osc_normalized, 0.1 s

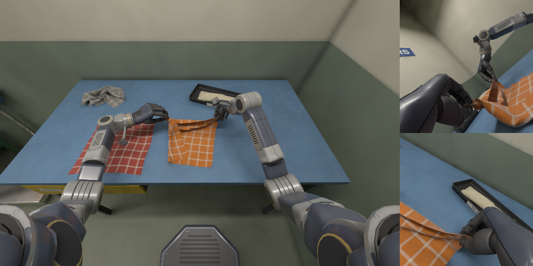R 612 -82 928, -1 26 -96, 100 10 2, 0, tips 15 42 125, 23 53 126, 4 49 126, -12 47 122, -27 49 109. L 599 162 946, 37 -73 -57, -9 58 -81, 0, tips 15 -41 123, 20 -56 125, 4 -54 125, -12 -50 122, -28 -51 109. Base. Head 0 52. Camera 109 1 1461, 61 0 -79, 0 -100 0

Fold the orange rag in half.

[0.038, 0.001, -0.034, -0.024, 0.009, -0.011, 1.00, 0.000, 0.000, 0.000, 0.000, 0.000, 0.000, 0.000, 0.000, 0.000, 0.000, 0.000, 0.000, 0.000, 0.000, 0.000, 0.037, -0.001, -0.035, 0.005, 0.038, 0.034, 1.00, 0.000, 0.000, 0.000, 0.000, 0.000, 0.000, 0.000, 0.000, 0.000, 0.000, 0.000, 0.000, 0.000, 0.000, 0.000, 0.000, 0.000, 0.000, 0.000, 0.000]
